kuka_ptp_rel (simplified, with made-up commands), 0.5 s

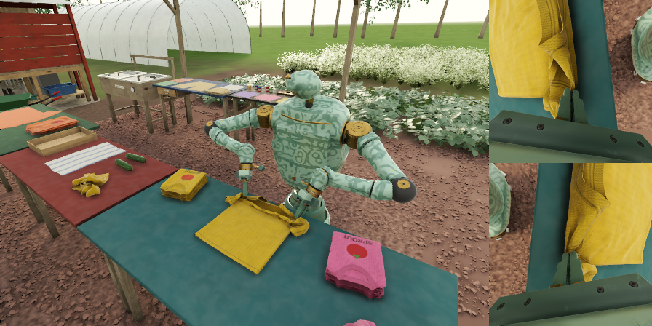R joints 78 61 -97 142 59 -78 -3, 397 -168 35, 41 25 -88, 80 37 48, 3. L joints 74 51 -92 139 61 -86 3, 399 123 33, 41 -27 -87, -79 37 -49, 2. Torso joints 262. Base. Camera 1248 462 786, -71 -52 -48, -59 81 -2

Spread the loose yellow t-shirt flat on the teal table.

R: PTP_REL {A1 0.11, A2 -0.29, A3 0.05, A4 -0.98, A5 0.42, A6 0.65, A7 -0.76}
R: GRIP(1.9)
L: PTP_REL {A1 0.17, A2 -0.35, A3 0.02, A4 -1.06, A5 0.51, A6 0.38, A7 -0.68}
L: GRIP(0.0)
SET_base({forward -61.0, left 0.0, turn_left 0.00})
